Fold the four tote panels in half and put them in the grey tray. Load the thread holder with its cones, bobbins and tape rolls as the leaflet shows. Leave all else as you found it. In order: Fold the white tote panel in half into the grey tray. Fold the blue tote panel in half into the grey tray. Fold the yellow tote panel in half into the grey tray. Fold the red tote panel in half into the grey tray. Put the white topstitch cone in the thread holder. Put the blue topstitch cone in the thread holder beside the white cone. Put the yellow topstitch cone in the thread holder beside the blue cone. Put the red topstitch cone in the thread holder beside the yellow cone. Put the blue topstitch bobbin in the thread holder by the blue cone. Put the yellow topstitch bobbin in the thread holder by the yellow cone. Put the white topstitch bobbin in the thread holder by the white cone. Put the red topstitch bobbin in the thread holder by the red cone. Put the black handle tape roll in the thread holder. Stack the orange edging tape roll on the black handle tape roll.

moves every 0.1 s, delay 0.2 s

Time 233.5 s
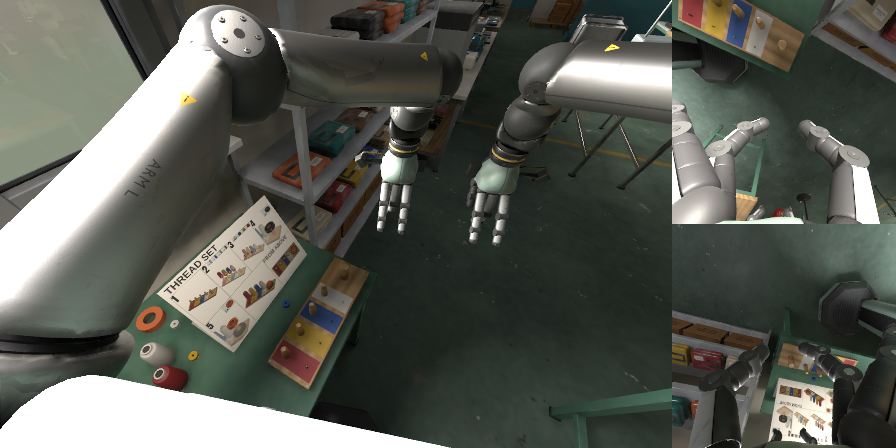C548 R581606356501600503483503401034t500473645i523603629m500525647r477602630e607517285 L533606365500600503517497599033t500526645i523397629m500475647r477397629e472520318

Lt500502501i500501501m500498501r500501501
Lt500514504i500508506m500486503r500508506
Lt500528505i500517512m500471504r500514511
Lt500541501i500521514m500458500r500520513
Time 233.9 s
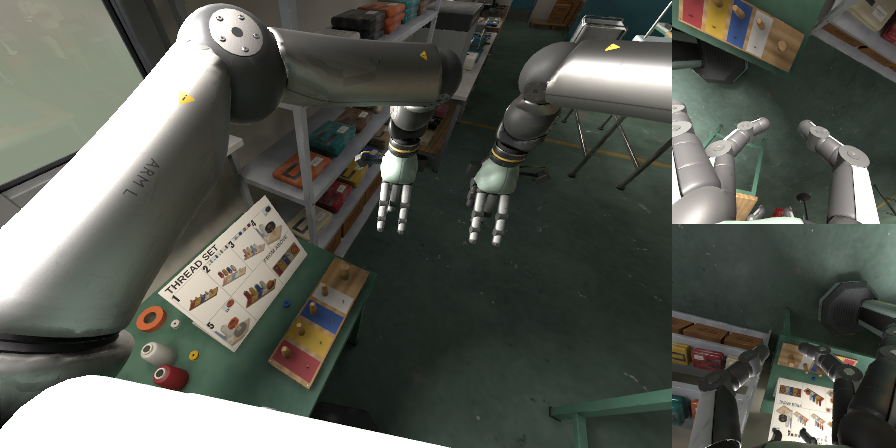C548 R582606356501600503483503401034t500473645i523603629m500525647r477602630e607517286 L533605365501600503517497599035t500527645i523398629m500474647r477398630e473520318

Lt500537498i500522512r500520512
Lm500478496
Lt500514496m500489497r500510504
Lt500509497i500503501m500494498
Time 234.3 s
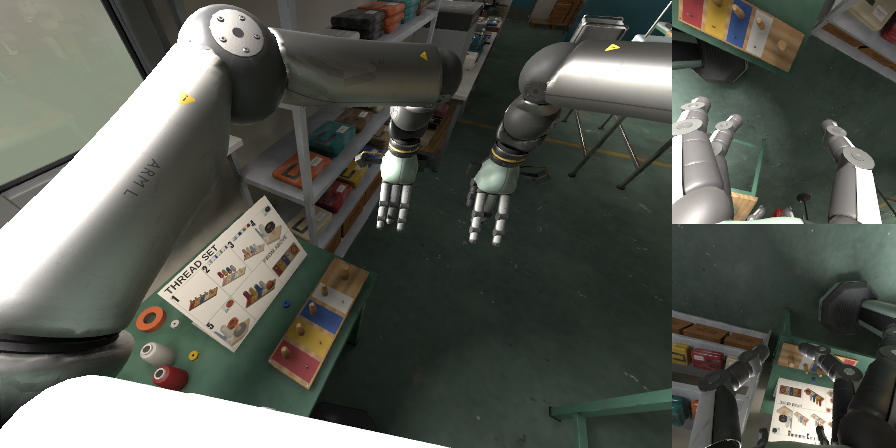C548 R581606356501600503483503401034t500473645i523603629m500525647r477602630e607517285 L533605365500600503517497599113t500565648i523421644m500434649r477419644e472520318

hold
L497502498500499500500t500499499i500504500m500502499r500504500
L494505496500496500500t500493500i500507500m500506500r500507500
L489510494500493500500t500490500i500510500m500509500r500509500
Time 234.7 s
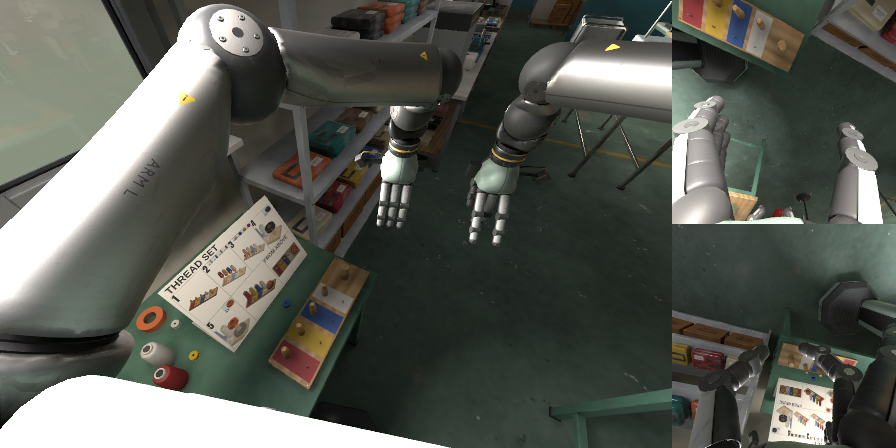C548 R581606356501600503483503401034t500473645i523603629m500525647r477602630e607517285 L533605365500600503516497599126t500576645i523426647m500427647r477426647e472520318

L485514492500491500500t500490499i500510500m500510500r500510500
L482518491500488499500t500491499i500510500m500511500r500510500
L480521491500486499500t500493500i500511500m500511500r500511500
L480522490499486500500t500494500i500511500m500511500r500511500
